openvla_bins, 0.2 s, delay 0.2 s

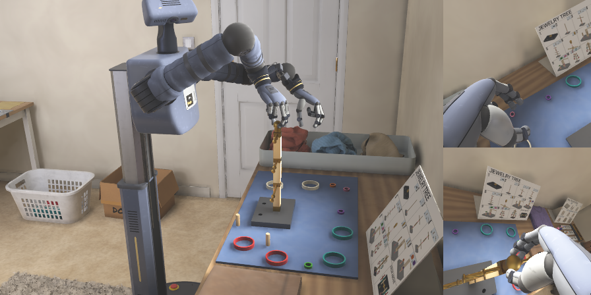R 194 -87 1696, 4 93 35, 59 26 -77, 23, tips 15 28 124, 24 66 125, 6 66 125, -10 42 56, -22 42 51. L 333 -91 1867, -6 100 7, -94 -8 32, 38, tips 15 -21 125, 24 -73 126, 6 -73 125, -10 -40 66, -22 -39 60. Base. Camera 892, -4 -94 -35

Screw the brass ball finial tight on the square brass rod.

128 128 128 128 128 128 72 128 125 128 128 131 128 128 131 128 128 128 128 128 128 128 128 128 128 128 128 128 101 128 128 128 128 128 128 128 128 128 128 128 128 128 128 128 128 128 128
